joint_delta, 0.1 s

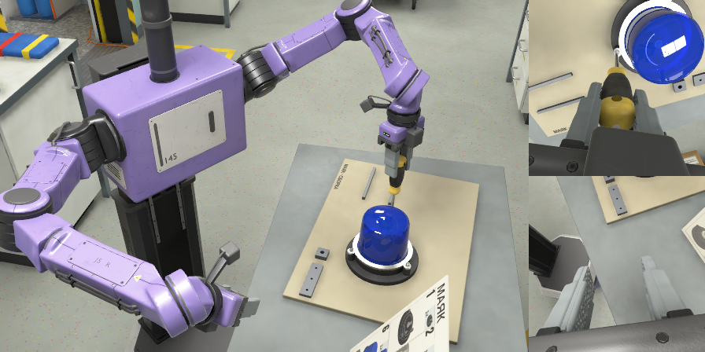R joints 107 45 72 68 114 108 -124, 561 -200 1081, -24 67 -71, 94 34 0, 50. L joints 140 56 47 102 -33 -104 66, 496 305 1080, 3 0 -100, -2 -100 0, 32. Torso joints 752. Base. Camera 1110 -573 1864, -62 50 -61, 64 76 -3

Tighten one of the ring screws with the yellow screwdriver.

L543464435498515539778468
